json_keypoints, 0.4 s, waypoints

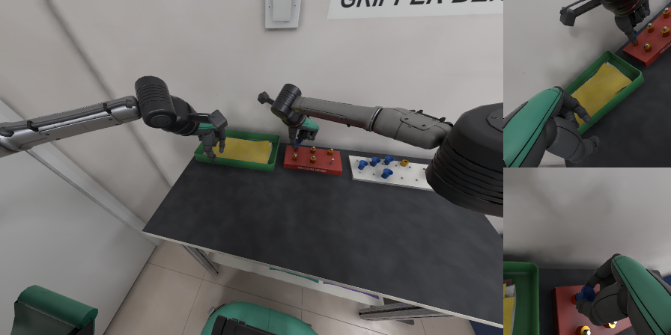R 667 -4 58, 0 -1 -100, 81 -58 0, 3, tips 16 34 124, 16 59 125, 7 45 63, -10 43 56, -22 42 51. L 493 217 129, 0 0 -100, -99 12 0, 12, tips 15 -27 124, 15 -66 126, 6 -43 74, -10 -40 66, -21 -39 60. Base. Head 14 35. Camera 172 22 446, 65 20 -73, 24 -97 -5
{"right": {"points": [667.1, -3.5, 178.0, 657.3, 2.4, 58.0, 675.7, -10.7, 58.0], "thumb": [15.8, 34.3, 124.1], "index": [15.9, 58.6, 125.3], "middle": [6.8, 45.0, 62.7], "ring": [-10.3, 43.3, 56.2], "little": [-21.6, 42.0, 51.4]}, "left": {"points": [493.0, 216.6, 249.4, 476.6, 218.9, 129.4, 508.6, 214.9, 129.3], "thumb": [15.0, -27.5, 124.3], "index": [15.1, -66.1, 125.6], "middle": [6.4, -43.3, 74.1], "ring": [-9.8, -40.1, 66.0], "little": [-21.1, -39.1, 59.7]}, "base": [0.0, 0.0, 0.000], "head": [0.248, 0.619]}

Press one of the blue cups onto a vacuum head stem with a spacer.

{"right": {"points": [667.9, -3.2, 173.0, 658.9, 2.0, 53.1, 675.2, -9.7, 53.0], "thumb": [19.8, 62.0, 112.2], "index": [21.5, 30.8, 112.6], "middle": [6.8, 45.0, 62.6], "ring": [-10.5, 43.5, 55.8], "little": [-21.4, 41.3, 50.8]}, "left": {"points": [493.4, 216.5, 249.1, 476.9, 218.7, 129.2, 509.0, 214.8, 129.0], "thumb": [14.9, -27.6, 124.3], "index": [14.7, -66.6, 125.1], "middle": [6.4, -43.4, 74.3], "ring": [-9.8, -40.0, 65.4], "little": [-20.8, -39.0, 59.7]}, "base": [0.0, -0.1, 0.000]}
